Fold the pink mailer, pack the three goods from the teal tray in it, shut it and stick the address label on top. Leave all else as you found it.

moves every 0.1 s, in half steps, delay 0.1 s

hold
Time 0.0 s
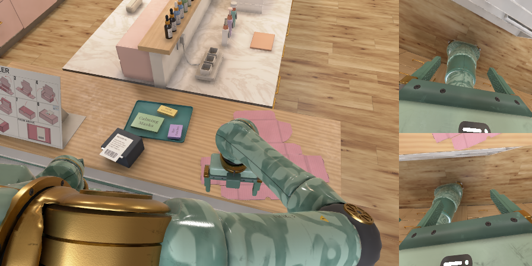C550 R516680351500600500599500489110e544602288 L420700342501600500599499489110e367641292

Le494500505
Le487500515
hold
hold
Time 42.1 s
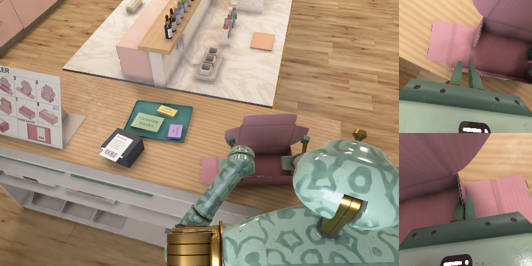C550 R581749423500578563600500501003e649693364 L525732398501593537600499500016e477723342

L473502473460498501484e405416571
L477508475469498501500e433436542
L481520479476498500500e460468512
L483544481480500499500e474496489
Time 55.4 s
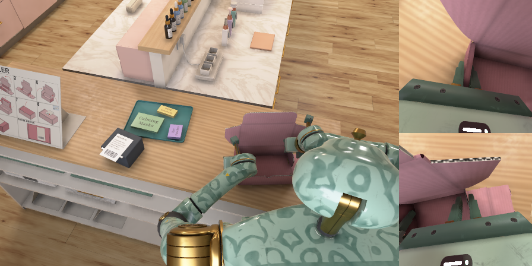C550 R582730424499587549600500501016e650682369 L530747422500577564600500501009e475721343

R584506497480500499484
R592520497483502499500
R589530500490500498500
R589538500494500500500
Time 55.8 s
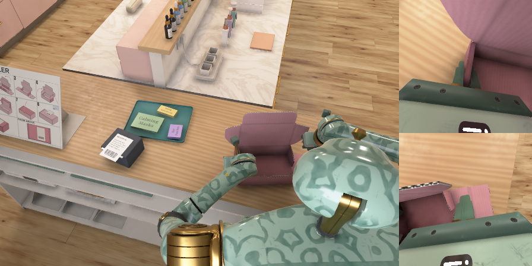C550 R601731423500593537600500501000e663678361 L530747422500577564600500501009e475721343

R585542501
R566546502497500500500
R544548501
R521546500
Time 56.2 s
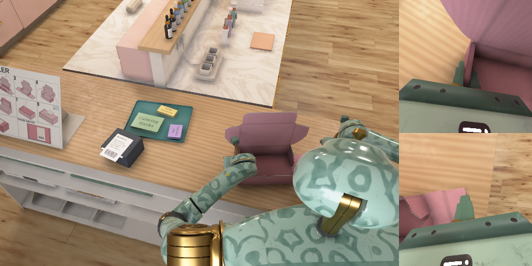C550 R617739424499594535600500501000e669680354 L530747422499577564600500501009e475721343

R506540500
R500534500
R500528500
R494516500
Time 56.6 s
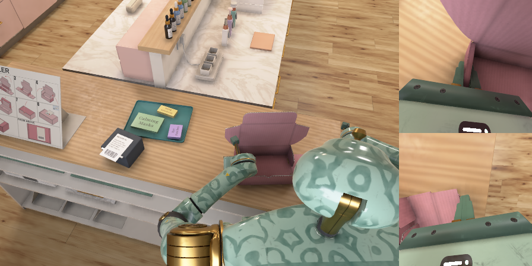C550 R620749424500594534600500501000e669684352 L530747422500577564600500501009e475721343

R492506500
R489504499
R486504499
hold
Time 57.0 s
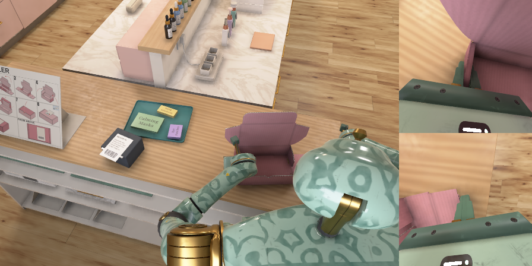C550 R619750424500594535600499501000e668685353 L531747422499577564600500501009e475721343

R492504500499500501500
R493504501
hold
hold
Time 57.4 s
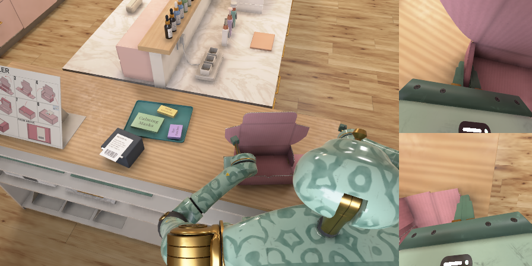C550 R618750424501594534600499500000e667685353 L531748422499577563600500501009e475721344

L500514503
R493500501 L497522503
R493492501 L497524503
R490480501
R487470501
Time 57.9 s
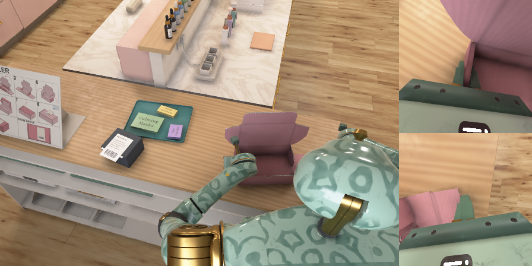C550 R618748424501594534600499500000e668684354 L531748422499577563600500501009e475721343

R482464501
R474464502500498508500
R467468503499494514500e506484503
R457478504500490524500
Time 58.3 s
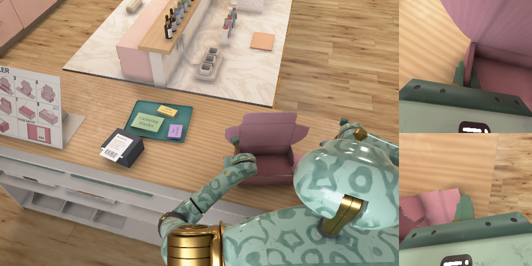C550 R615741423496594534600503502000e668681354 L531748422499577564600500501009e475721343

R448490502500488533500
R442510501498488537500
R442532501497488535500 L500524503
R457562501497490524500
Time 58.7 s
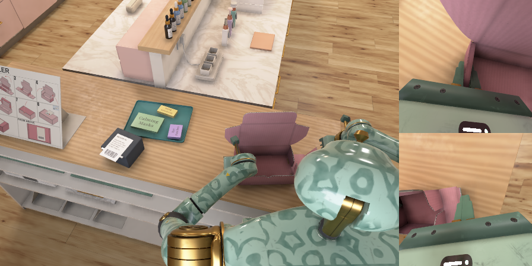C550 R605740423471590532596527510000e669683352 L530748422499577564600500501009e475721344

R483560508501496513500
R496534501
R494508500
R491482502
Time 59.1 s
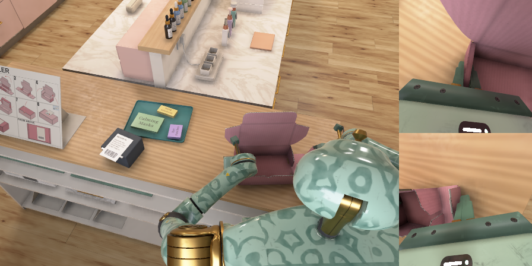C550 R603748424466588532594532512000e668687351 L530748422499577564600500501009e475721343

R487466501
R477456502
R467456503500498500518
R463462504
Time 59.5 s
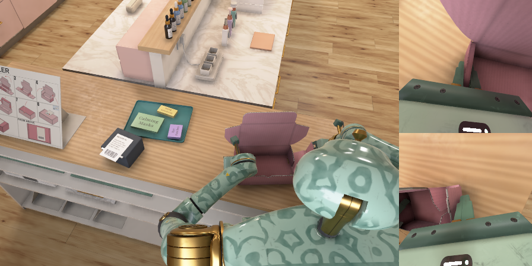C550 R599739424466588532594531512007e668684353 L530748422499577564600500501009e475721344

R460472504499500501531
R463486504
R464496503500500500513
R466498504
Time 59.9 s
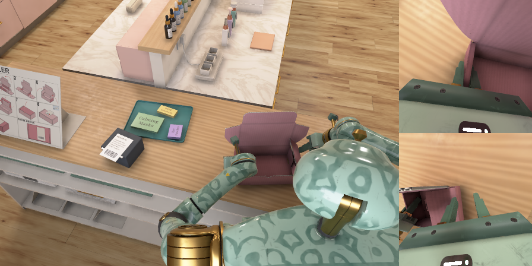C550 R592734424466588532594532512050e664683357 L530748422499577564600500501009e475721343

R464496503
R462494502
R450494502499498501495
R449502500
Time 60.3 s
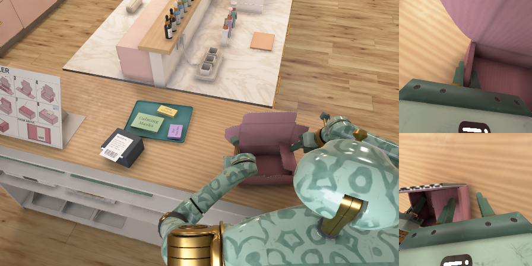C550 R584733424466588532594532512044e659684361 L530748422499577564600500501009e475721343

R455510501501502499500
R472518501506504492500
R490526501511506482494
R500528500514510477500
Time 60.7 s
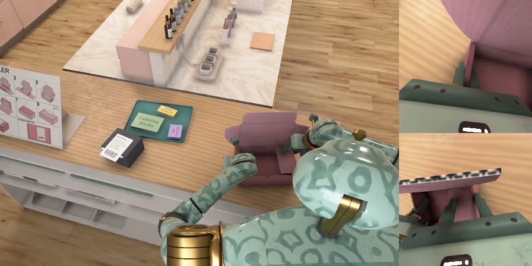C550 R578736424473589537596525511039e654686365 L530748422499577563600500501009e475721344

R501528499517510477490
R506528500519510480500
R503530500519510483490
R507530502522510483500
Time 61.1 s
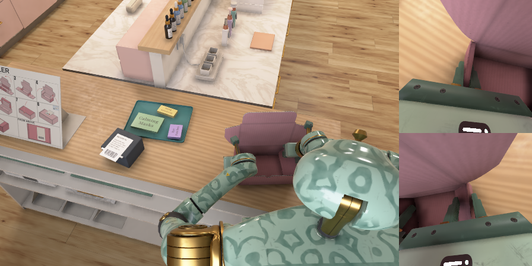C550 R580740424492585552600507505022e650689365 L530748422499577563600500501009e475721344

R504530502520510487490e483520496
R507530502515506492490
R507530502507502499491
R506526503501500501484
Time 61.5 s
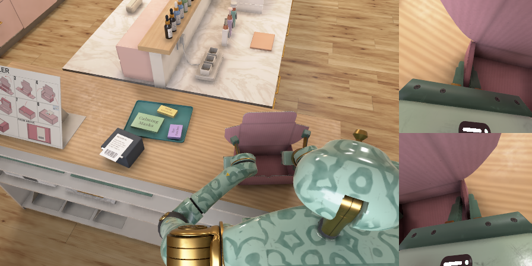C550 R581744424499578563600500501014e649692364 L530748422499577563600500501009e475721343

hold
R500514503
hold
hold
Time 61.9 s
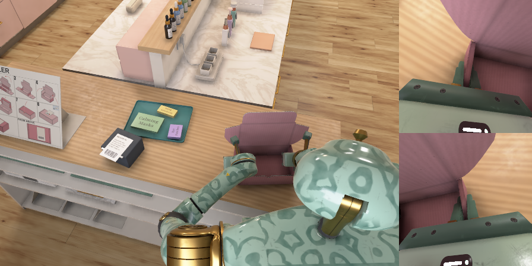C550 R581744424499577564600501501009e650692364 L530748422499577563600500501009e475721343

hold
hold
R500522503501500499505
R500530503504500499500
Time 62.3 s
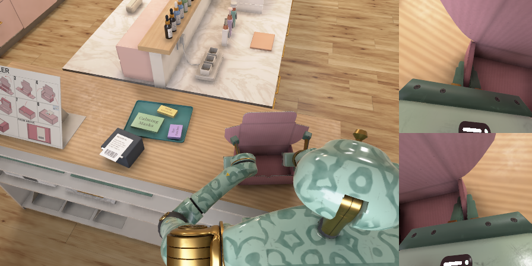C550 R581744424499577564600500501009e649693363 L530748422499577563600500501009e475721343

R501534501503502500500
R501532501501502501500
R501534501501500499500
R501538501503500500500
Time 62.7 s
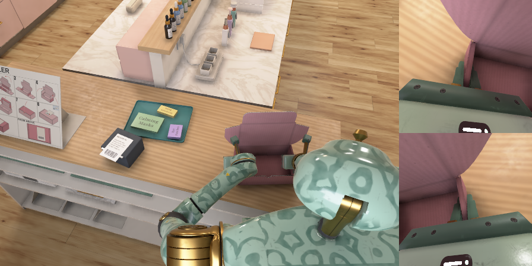C550 R581746424499575566600500501009e649694362 L530748422499577563600500501009e475721344

R501538501
R501532501504500499505
R501532501
hold
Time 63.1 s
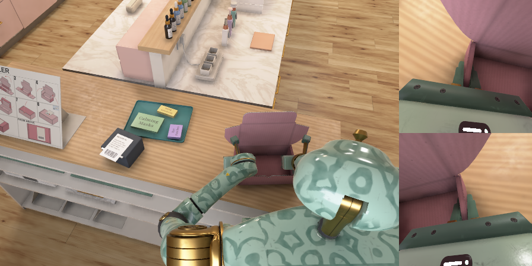C550 R581747424500575566600500501009e649694362 L530748422499577563600500501009e475721344

hold
hold
R501516501500502500490 L500510503
R501502501497500500517 L500500503503500500517
R500498503499500501500 L500498503
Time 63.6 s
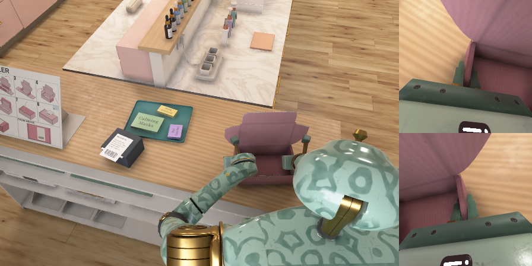C550 R581747424500577564600500501010e649694363 L530748422499577563600500501009e475721343

hold
L499500501
R503496500 L497496500500500500500
R503476497494502500500 L497478497494500500500
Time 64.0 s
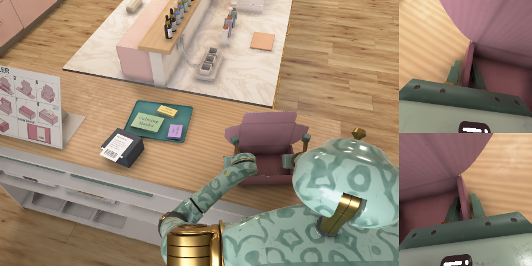C550 R581747424499577564600500501026e649694363 L530747422499577564600500501026e475721343

R500452494487502498500e502468517 L500454494489500499500
R500436492483500499500e503456521 L502438490484500501500
R502430487480500499505e508454520 L498432489482500501505
R518434478477500502500 L485440489483506502500e522488524
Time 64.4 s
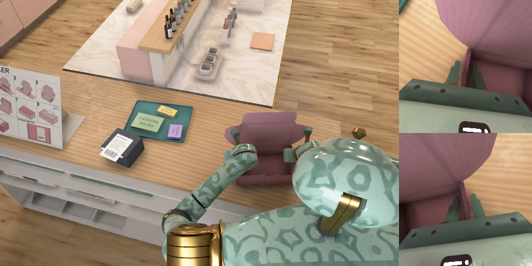C550 R582736423500583556600500500026e650686367 L530736421500583556600500501026e481720347

R537440469476498503508 L465454491483516505509
R566448456471498504500 L434470493484530509500
R588452445467498506507 L404484493485542513510
R592454438467498506500 L389490490485550513500
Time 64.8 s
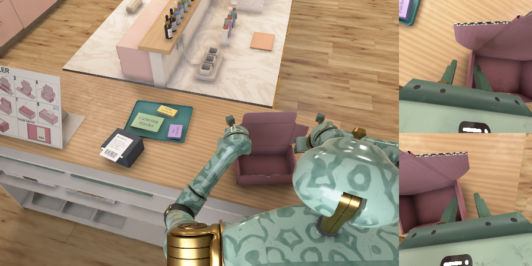C550 R593723415497592539600503501047e663675361 L520727419504589546598504483050e472717349

R589456441467498506503 L382492489485554513510
R570466452474498504500 L380490490484554515500e414466483
R547476468481498503500 L380490490484552515510e427464485
R525488483 L380490490484552515500e433462485
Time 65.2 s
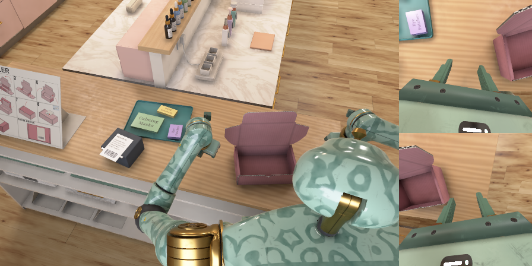C550 R609714403492598521600508502050e675668351 L494725417510594533583510445070e453709345

L379490489485554513510e441462486
R501500499 L379490489485554513500e451462488
L382490489485552516509e454456494
L380490490485552516500e449446495
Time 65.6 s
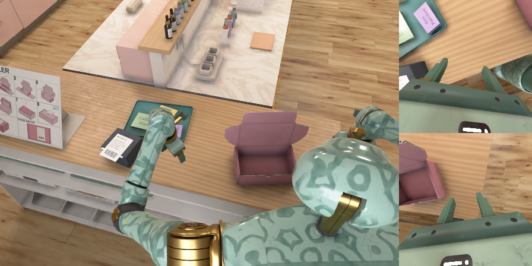C550 R611713402491598518600508502050e675667350 L467723415511598518552510415089e441700343

L380490490487552515509e454444494
L384488489488550514500e463448495
L393488489488546514504e474456502
L417492492491536511500e484466504
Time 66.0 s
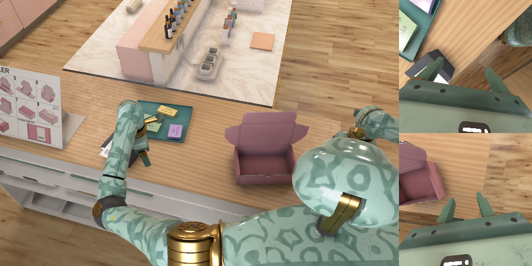C550 R611713402492598518600508502050e675667351 L441721413505600504514504401102e433689342

L445496496494524508500e489476502
L470496497497512506500
hold
hold
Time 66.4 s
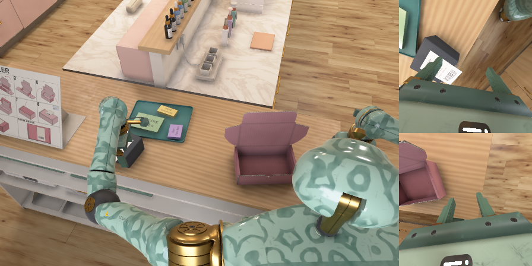C550 R611714402492598517600508502050e675667351 L431720412500600500498500400102e431686343

hold
L501500499500500500500
B500501499
B503507492
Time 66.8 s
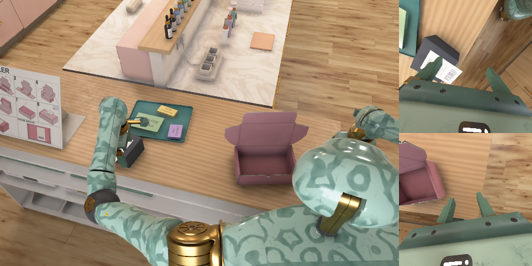C550 R611714402492598518600508502050e675667351 L431720412500600500498500400102e431686342

L500500500 B507520479
B512533466
B516543455
B519550448
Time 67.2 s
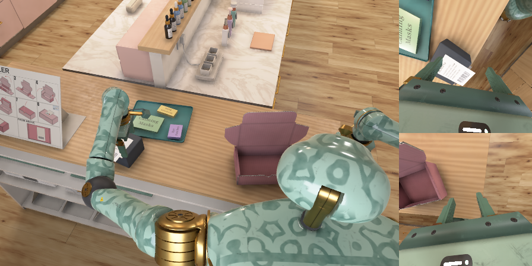C550 R610713401493598518599508494050e671667346 L430720425500600500490500400102e427686353

B520552445
B519550447
B516545453
B512534464
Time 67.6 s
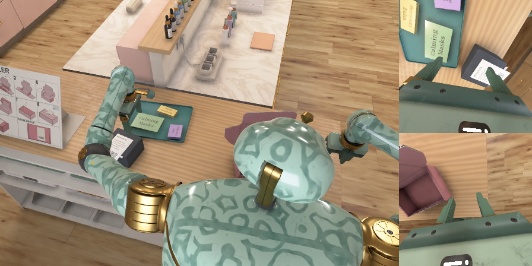C550 R606714399496598519597508478050e657667335 L433720453500600500474500403102e418686381

B508521478
hold
hold
hold
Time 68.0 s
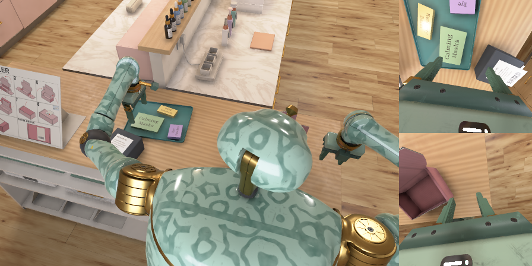C550 R605714399497598519596508473050e650667331 L435720462500600500469500405102e415686395

hold
hold
hold
hold
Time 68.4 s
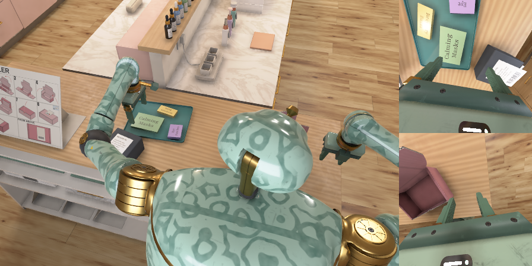C550 R604714399497598519596508473050e650667331 L435720462500600500469500405102e415686395

L505498517
L508500536
L512506543
L512514540
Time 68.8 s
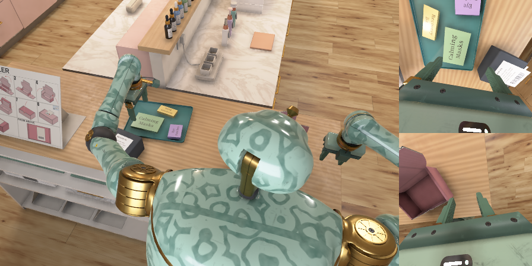C550 R604714399497598519596508473050e650667331 L436721467500600499469499405102e419685398

L510532534
L507550529
L505548520
L504536513
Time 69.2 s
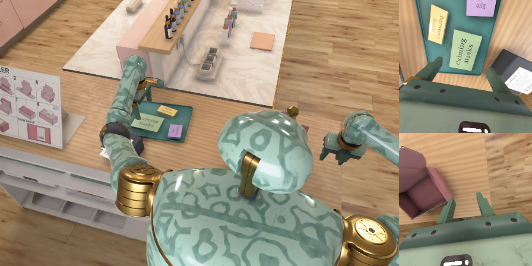C550 R604714399497598519596508473050e651667331 L438729474500600499469499405102e428687403

L501518507
hold
L501500499
hold
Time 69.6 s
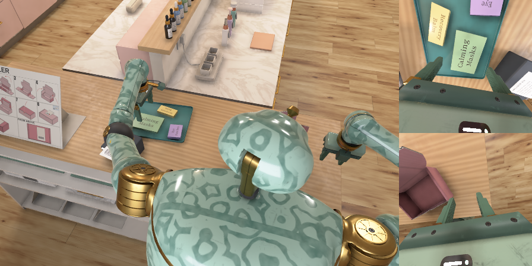C550 R604714399497598519596508473050e651667331 L438732475500600499469499405102e431688404

L499502499
L499518496
L499538493
L499548493503500500500
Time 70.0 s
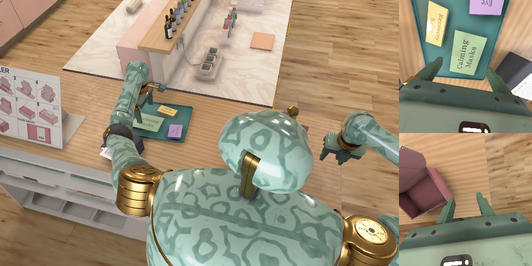C550 R604714399497598519596508473050e651667331 L438736474500600500469500405102e431688403

L500550494
L500542494
L500532497
L500524500
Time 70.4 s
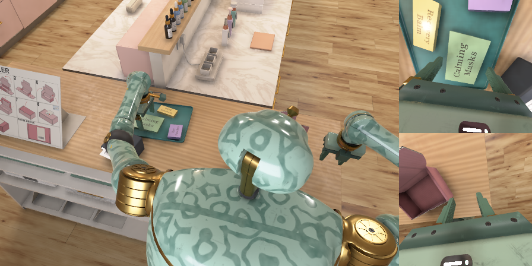C550 R604714399497598519596508473050e651667331 L438746473500600501469500405102e431693401

L500520500
L499512499
L499506499
hold
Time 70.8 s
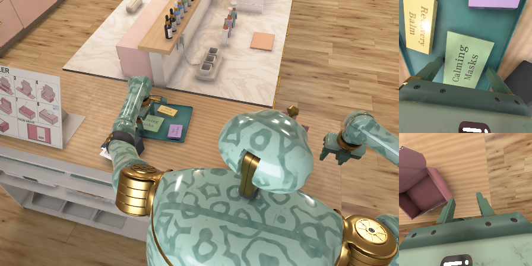C550 R604714399497598519596508473050e651667331 L438750473500600501469501405102e432694401

hold
L500498500500500500476
hold
hold
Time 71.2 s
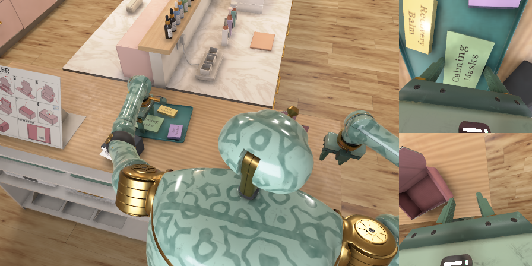C550 R604714399497598519596508473050e651667331 L438750473500600501469500405084e432694401

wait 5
L500498497
L500496497
hold
L499498499
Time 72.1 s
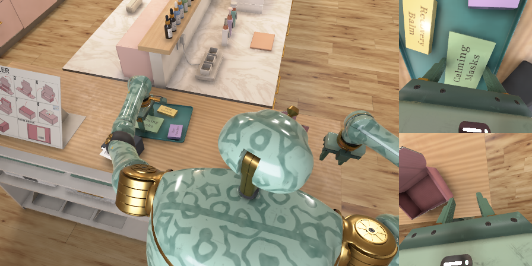C550 R604714399497598519596508473050e651667331 L438750473500600501469501405084e431694401

hold
L499494499
L499472499
L500448497
L506428492
